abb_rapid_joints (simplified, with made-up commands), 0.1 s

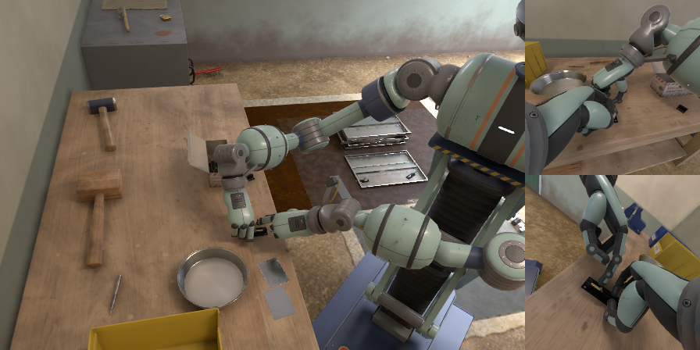R joints 17 40 7 89 70 -89 -55, 510 -408 -3, 1 2 -100, 58 81 2, 1, tips 19 35 106, 20 56 107, 6 45 63, -10 43 56. L joints 67 -13 -91 67 56 -37 64, 443 -348 32, -33 -47 -82, -81 58 0, 0, tips 33 -78 94, 26 -95 126, 5 -40 64, -10 -38 59. Torso joints 440. Camera 1029 9 834, -60 -43 -68, -63 77 6
T_ROB_R: MoveAbsJ [16.9,39.9,6.8,88.8,70.5,-88.9,-55.3], v10, fine, tool0;
T_ROB_R: g_MoveTo 0.7;
T_ROB_R: Set_thumb [19.3,35.0,105.9];
T_ROB_R: Set_index [19.7,56.2,107.4];
T_ROB_R: Set_middle [6.2,45.4,62.9];
T_ROB_R: Set_ring [-10.0,43.0,56.1];
T_ROB_L: MoveAbsJ [67.2,-13.3,-90.7,67.2,55.9,-37.2,64.0], v10, fine, tool0;
T_ROB_L: g_MoveTo 0.0;
T_ROB_L: Set_thumb [32.7,-78.1,94.2];
T_ROB_L: Set_index [26.1,-95.0,125.6];
T_ROB_L: Set_middle [5.3,-40.5,63.9];
T_ROB_L: Set_ring [-10.2,-37.8,58.9];
Set_torso [439.8];

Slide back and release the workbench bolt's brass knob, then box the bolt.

T_ROB_R: MoveAbsJ [17.1,40.0,6.8,88.7,70.3,-88.9,-55.1], v10, fine, tool0;
T_ROB_R: g_MoveTo 0.0;
T_ROB_R: Set_thumb [18.8,44.0,101.6];
T_ROB_R: Set_index [20.5,47.8,103.5];
T_ROB_L: MoveAbsJ [69.0,-8.8,-89.0,76.1,53.9,-41.2,68.3], v400, fine, tool0;
T_ROB_L: Set_thumb [32.6,-78.2,94.6];
T_ROB_L: Set_index [27.1,-101.0,124.6];
T_ROB_L: Set_middle [5.2,-40.2,64.4];
T_ROB_L: Set_ring [-10.1,-37.0,59.4];
